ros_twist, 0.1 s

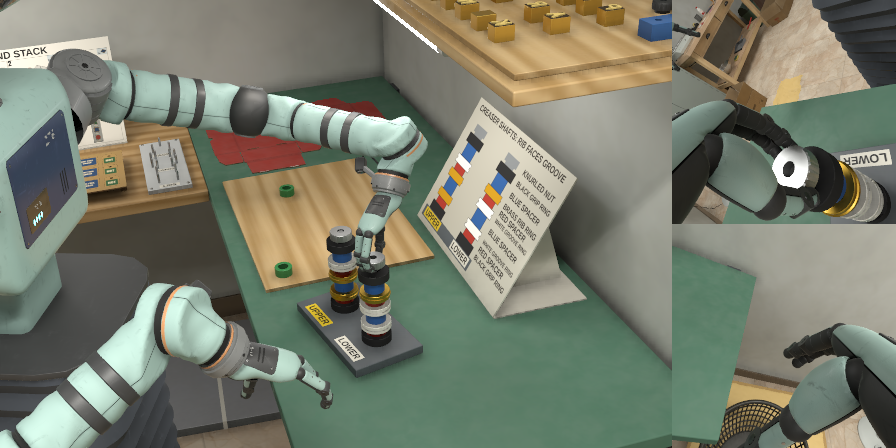R 440 -221 1057, 0 34 -94, 100 0 0, 81, tips 13 -10 103, 18 89 104, 3 90 105. L 512 210 986, 0 0 -100, 35 94 0, 33, tips 14 -14 104, 20 -60 106, 6 -60 105. Base. Camera 643 -1045 1765, -13 86 -49, 99 12 -6

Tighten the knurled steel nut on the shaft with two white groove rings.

right_twist: {linear: {x: 0.000, y: 0.000, z: 0.000}, angular: {x: 0.00, y: 0.00, z: 0.00}}
right_gripper: {position: 0.081}
right_thumb: {thumb_x: 0.000, thumb_y: 0.000, thumb_z: 0.000}
right_index: {index_x: 0.000, index_y: 0.000, index_z: 0.000}
right_middle: {middle_x: 0.000, middle_y: 0.000, middle_z: 0.000}
left_twist: {linear: {x: -0.004, y: 0.004, z: -0.002}, angular: {x: 0.00, y: -0.03, z: -1.55}}
left_gripper: {position: 0.019}
left_thumb: {thumb_x: 0.000, thumb_y: 0.000, thumb_z: 0.000}
left_index: {index_x: 0.000, index_y: 0.000, index_z: 0.000}
left_middle: {middle_x: 0.000, middle_y: 0.000, middle_z: 0.000}
cmd_vel: {linear: {x: 0.000, y: 0.000}, angular: {z: 0.00}}
